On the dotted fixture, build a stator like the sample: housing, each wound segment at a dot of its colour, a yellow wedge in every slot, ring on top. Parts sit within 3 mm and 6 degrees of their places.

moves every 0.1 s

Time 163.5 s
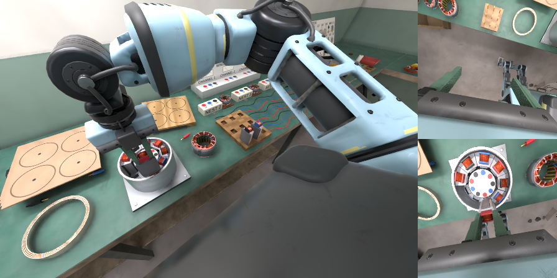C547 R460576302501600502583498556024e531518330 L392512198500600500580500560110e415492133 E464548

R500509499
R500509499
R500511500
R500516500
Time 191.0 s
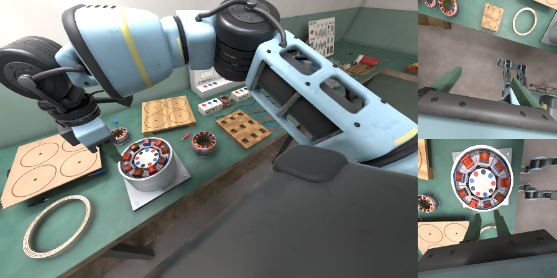C547 R441576304500600500570500428029e515518322 L392512198500600499580501560110e415492133 E464548

B499510500
B499513500
B499516499
B499518499
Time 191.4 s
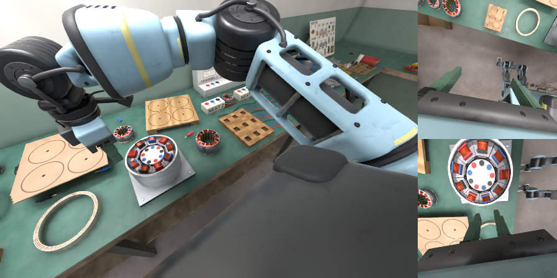C547 R441576304500600500570500428029e515518322 L392512198500600499580501560110e415492133 E464548

B499520500
B499523500
B498525499
B498527499
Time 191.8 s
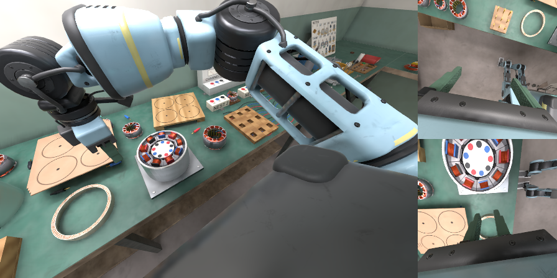C547 R441576304500600500570500428029e516518322 L392512198500600499580501560110e415492133 E464548

B498529499
B498531499
B498533499
B498534500
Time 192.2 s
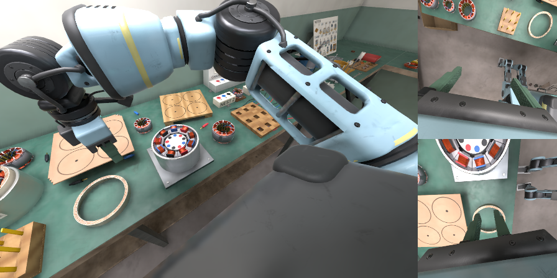C547 R441576304500600500570500428029e515518322 L392512198500600499580501560110e415492133 E464548

B498535500
B498536499
B497537499
B497538499
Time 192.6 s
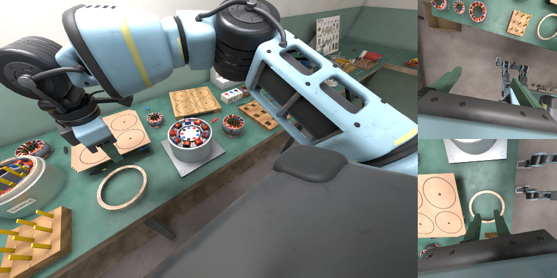C547 R441576304500600500570500428029e516518322 L392512198500600499580501560110e415492133 E464548

B498539499
B498539499
B497540499
R500500500 B497540499
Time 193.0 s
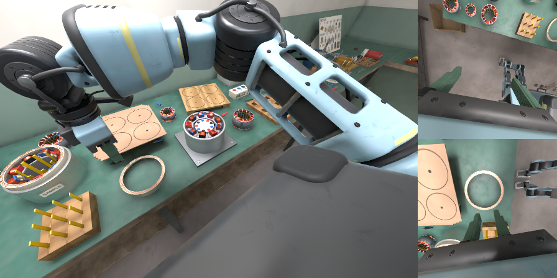C547 R441576304500600500570500428029e516518322 L392512198500600499580501560110e415492133 E464548

B498539499
B498538499
B497538499
B497537499
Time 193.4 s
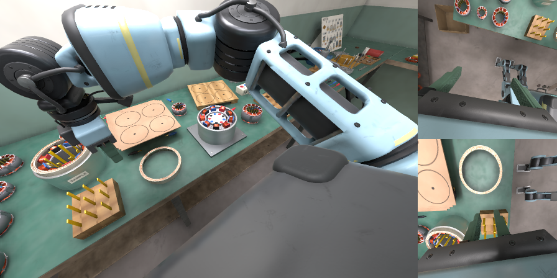C547 R441576304500600500570500428029e516518322 L392512198500600499580501560110e415492133 E464548

B498536500
B498535500
B498534499
B498532499
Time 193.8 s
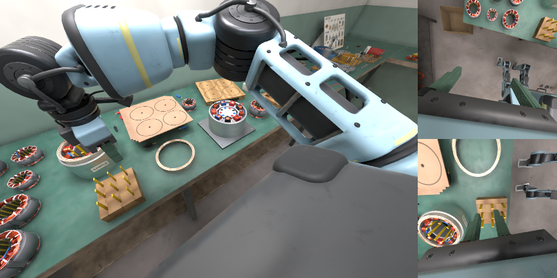C547 R441576304500600500570500428029e516518322 L392512198500600500580500560110e415492133 E464548

B498530499
B498528499
B498527499
B498525500
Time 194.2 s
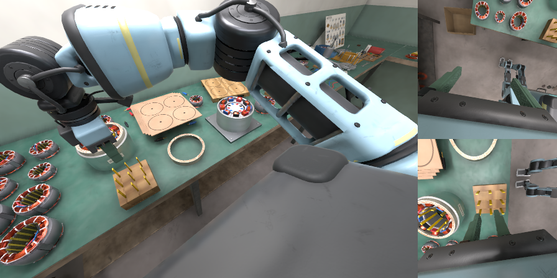C547 R441576304500600500570500428029e516518322 L392512198500600500580500560110e415492133 E464548

B499522500
B499520500
B499518499
B499515499
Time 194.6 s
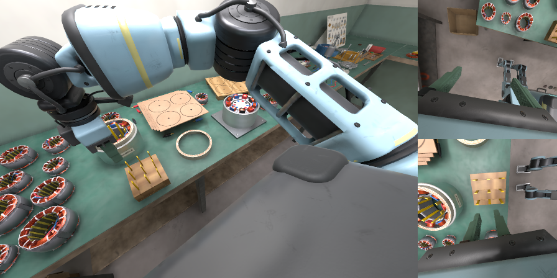C547 R441576304500600500570500428029e516518322 L392512198500600500580500560110e415492133 E464548

B499512500
B499509500
B500507500
B500504500
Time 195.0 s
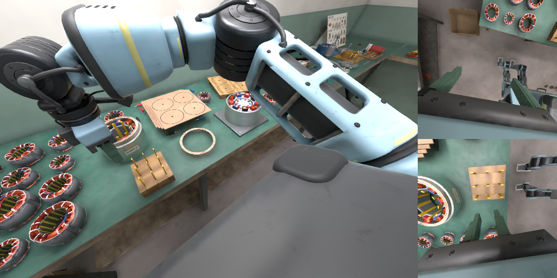C547 R441576304500600500570500428029e515518322 L392512198500600500580500560110e415493133 E464548

hold
hold
R502500501500500500494
R505502506500501500500
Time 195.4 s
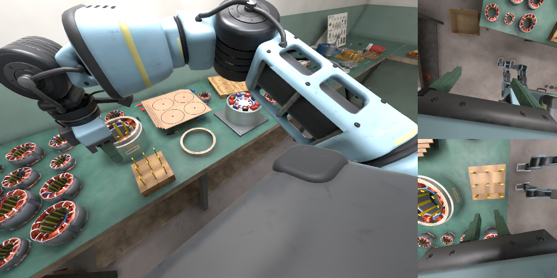C547 R441576304500600500570500428028e516518322 L392512198500600500580500560110e415492133 E464548

R509505513500503500500
R517509523500505500500
R523512530500507500500
R524513531500507500500
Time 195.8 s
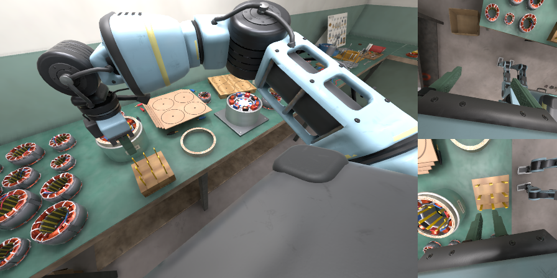C547 R448580313500600500564500423023e523519327 L392512198500600500580500560110e415493133 E464548

R521513527500506500500
R516513521500505500500
R511514514500503500500
R506514508500502500500
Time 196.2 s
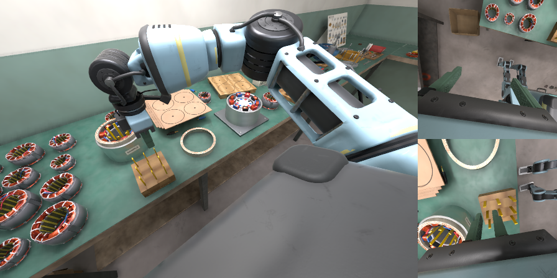C547 R455586323500600500558500419023e531523332 L392512198500600500580500560110e415493133 E464548

R502514503
R500510500
R500506499
hold
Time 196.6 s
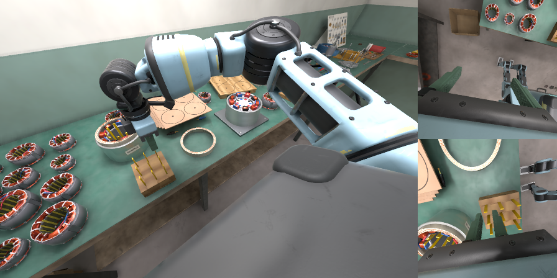C547 R456590323500600500558500418023e532525333 L392512198500600500580500560110e415492133 E464548

hold
hold
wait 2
R499505501
R498510502
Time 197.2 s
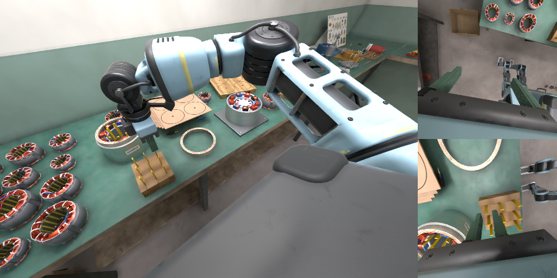C547 R456592324500600500558500418023e531525333 L392512198500600500580500560110e415492133 E464548

R498511502500501500500
R498509502
R499507501
R500506500500500500484
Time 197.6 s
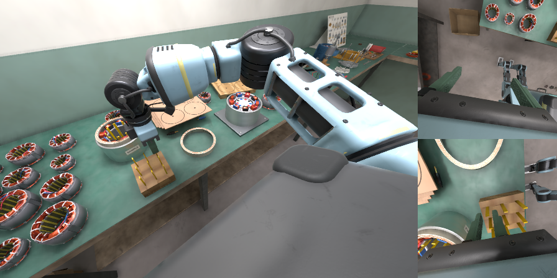C547 R455596324500600500557500418022e530528333 L392512198500600500580500560110e415492133 E464548

hold
hold
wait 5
R500499500
R500492500
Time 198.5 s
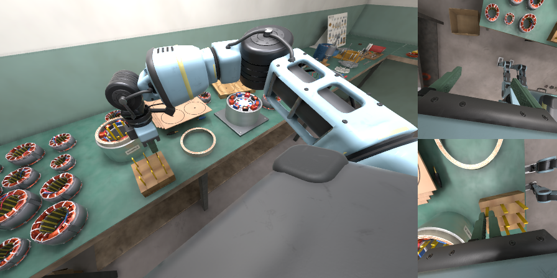C547 R455596324500600500557500418008e530528333 L392512198500600500580500560110e415492133 E464548

R500482500
R500472500
R500465500
R500456500
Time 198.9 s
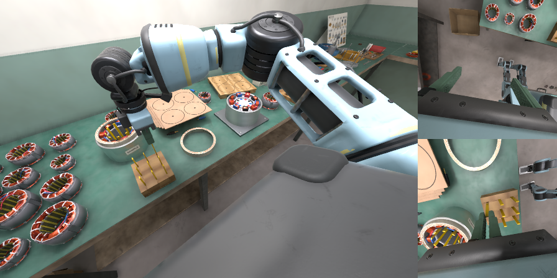C547 R455582324500600500557500418008e531523332 L392512198500600500580500560110e415492133 E464548

R502450502e504473493
R514456511499501500500e515478498
R529468523499502500500
R540484532500502500500
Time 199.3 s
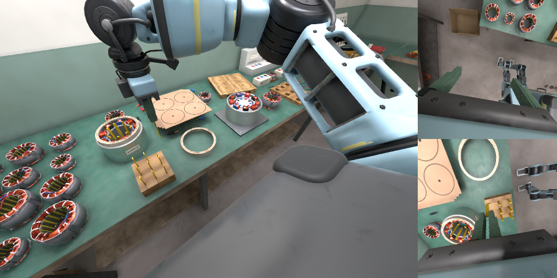C547 R464565331499600500556500417008e539514332 L392512198500600500580500560110e415492133 E464548

R544494537500502500500
R546500538500503499500
R547500538500503499500
R547500537500503499500
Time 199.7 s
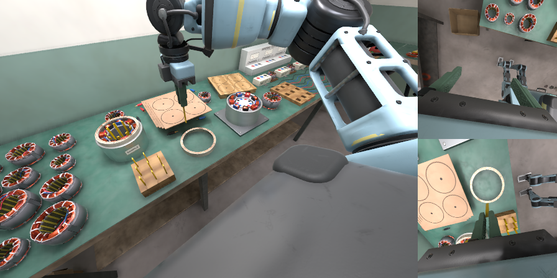C547 R484565348500600499552500415008e557516336 L392512198500600500580500560110e415492133 E464548

R546500538500503500500e539505501
R546500538500502500500e536504499
R546500538501502500500
R546501538501503499500
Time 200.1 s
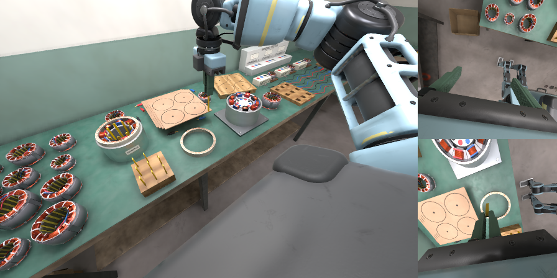C547 R504565364499600500549500413008e574519336 L392512198500600500580500560110e415493133 E464548

R547500538500503499500
R547500537500503500500
R545500536500503500500
R539501532
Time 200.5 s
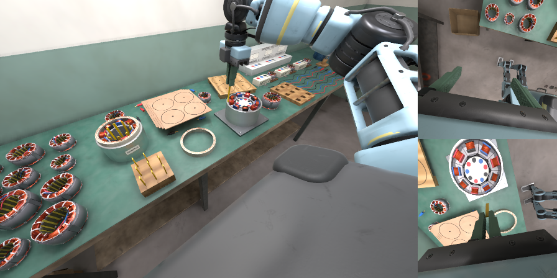C547 R524565380500600499545499411008e584523335 L392512198500600500580500560110e415493133 E464548

R532502527501502500500e509502498
R523504519e507501498
R516505513501501499500e504502499
R508509507e502503500
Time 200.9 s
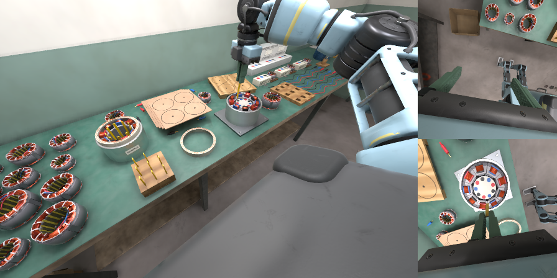C547 R534567388500600500543500410008e587524334 L392512198500600500580500560110e415493133 E464548

R502513502
R500511500
R500505500
hold
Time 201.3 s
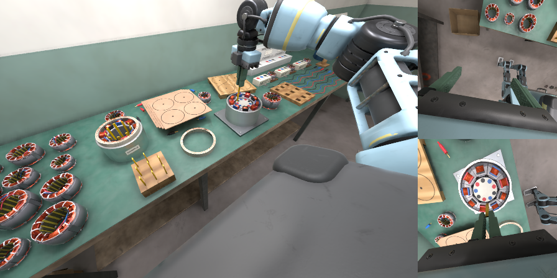C547 R534571388500600500543500410008e587525334 L392512198500600500580500560110e415493133 E464548

hold
R500500500
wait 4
R500501500
R500504500
R500506499
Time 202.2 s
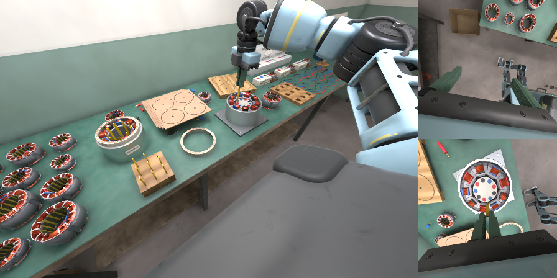C547 R534572388500600500543500410008e588526334 L392512198500600500580500560110e415493133 E464548

R499506499499500501500
R499505499
R500505500
R500504500
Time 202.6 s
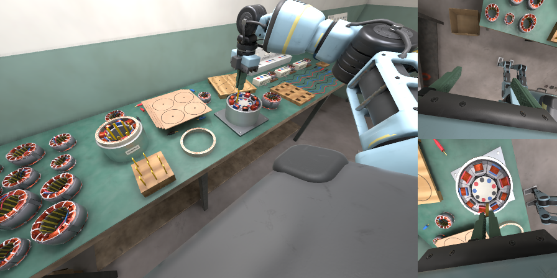C547 R534574388499600499543500410008e588527334 L392512198500600500580500560110e415493133 E464548

R499503500
R499504499
R499505499
R499505500
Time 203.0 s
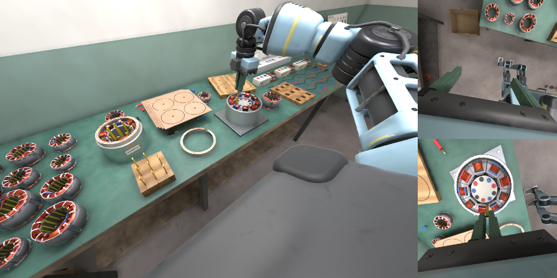C547 R533576388499600499543500410008e588528334 L392512198500600500580500560110e415493133 E464548

R500505500
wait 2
R500500500
hold
R500501500
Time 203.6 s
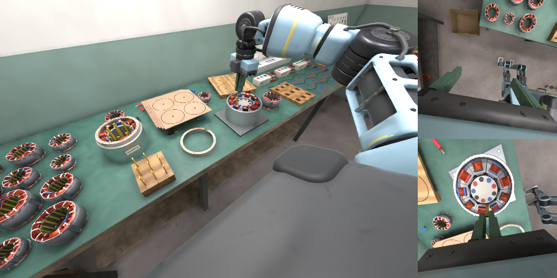C547 R533577388499600499543500410008e588528334 L392512198500600500580500560110e415493133 E464548

R500506500
R500513500
R500519500
R500521500
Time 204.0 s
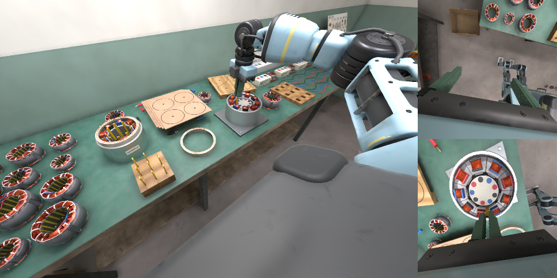C547 R533584388499600499543500410008e589530335 L392512198500600500580500560110e415493133 E464548

R500519500
R500514500
R500510500
R500507500500500500509
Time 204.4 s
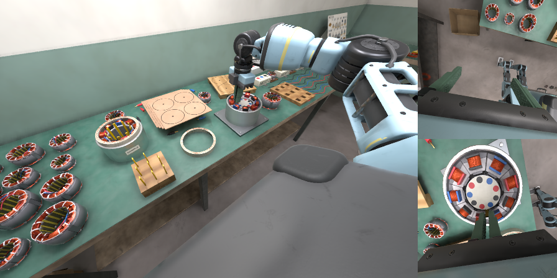C547 R533589388499600499543500410009e589532335 L392512198500600500580500560110e415493133 E464548

R500505500
hold
hold
hold
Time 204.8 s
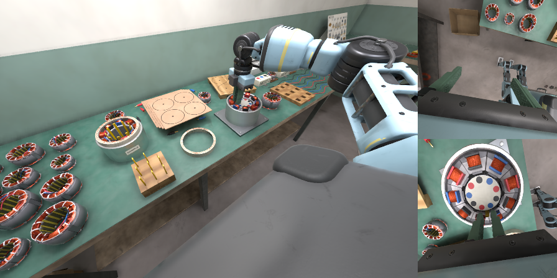C547 R533590388499600499543500410017e589533335 L392512198500600500580500560110e415493133 E464548

hold
hold
R500492500
R499483499500500500506
R492475494
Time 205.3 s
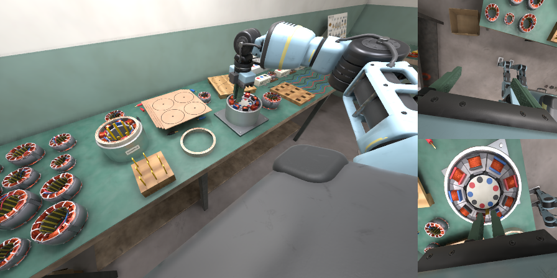C547 R533587387499600499543500410022e589532335 L392512198500600500580500560110e415493133 E464548

R483473487e495486499
R470483476500499500500
R459495468500498500500
R454501464500497500500
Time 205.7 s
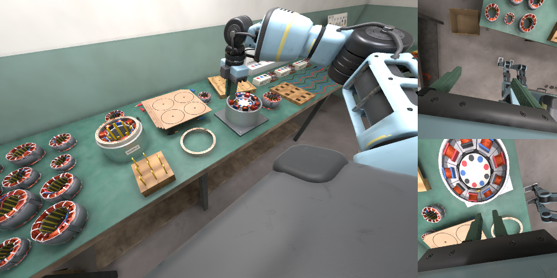C547 R521579378499600500545500411023e585527335 L392512198500600500580500560110e415493133 E464548

R453503463500497500500
R454503463500497500500e473493505
R454503463e470491504
R454503463499498500500
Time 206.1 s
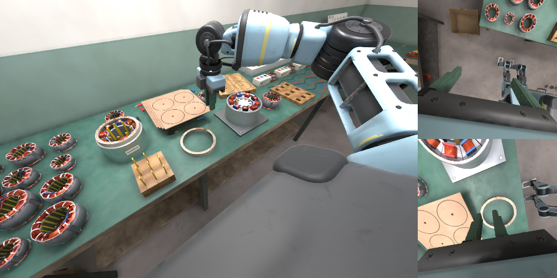C547 R500580362500600500548500412023e574525337 L392512198500600499580501560110e415493133 E464548

R454504463499497500500
R454504463500497500500
R454503463500498501500
R454502463500498501500e458494496
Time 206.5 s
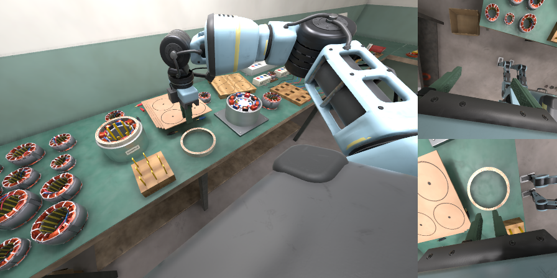C547 R480582345500600500551500414023e557524338 L392512198500600499580501560110e415493133 E464548

R454503464500497500500
R454503464500497500500
R455503464499498500500
R460503467500498501500
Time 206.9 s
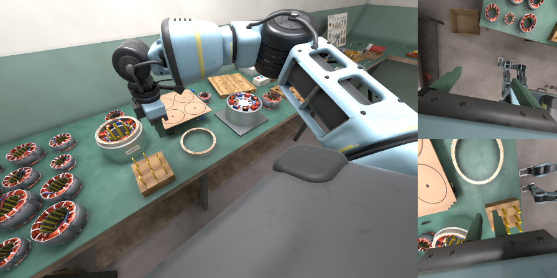C547 R460583329500600500555499416023e537522334 L392512198500600499580501560110e415492133 E464548

R467505473500498501500
R475507480
R483509486500499500500
R491512493
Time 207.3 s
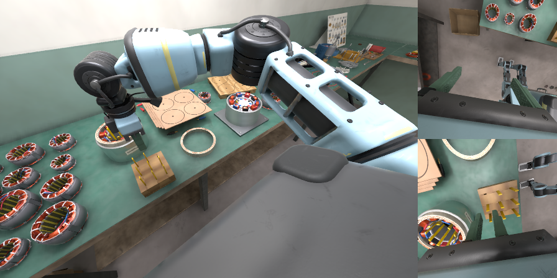C547 R449586320500600500556500417023e525524330 L392512198500600499580501560110e415492133 E464548

R497514498
R500511500
R500506500
hold
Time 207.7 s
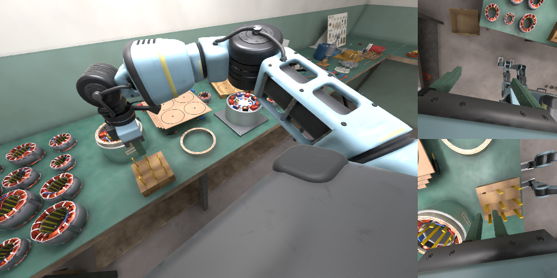C547 R448591319500600500557500418023e523527329 L392512198500600500580501560110e415493133 E464548

hold
hold
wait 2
R500505500
R501510500
